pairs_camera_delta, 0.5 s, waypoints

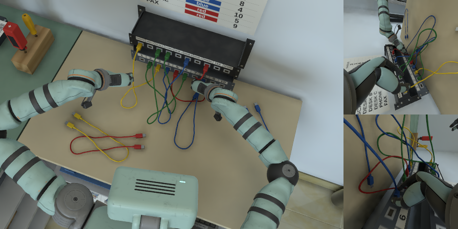R 114 -116 1289, 21 -31 93, -94 -34 10, 12, tips 13 22 104, 13 57 105, 5 36 60. L -160 -125 1130, -2 -29 96, -100 -1 -2, 14, tips 13 -21 104, 13 -57 105, 6 -37 62. Base. Camera 1219, 3 -42 -91

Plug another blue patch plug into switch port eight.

R: position x=-12 y=+23 z=-37 grip=+1 thumb thumb_x=-1 thumb_y=-3 thumb_z=+0 index index_x=+0 index_y=+1 index_z=+0 middle middle_x=+0 middle_y=+0 middle_z=+3 | L: position x=+0 y=+1 z=-1 rotation rx=+0.0 ry=+0.0 rz=+0.2 grip=+1 thumb thumb_x=+0 thumb_y=+0 thumb_z=+0 index index_x=+0 index_y=+0 index_z=+0 middle middle_x=+0 middle_y=+0 middle_z=+0 | base forward=+0 left=+0 turn_left=+0.0
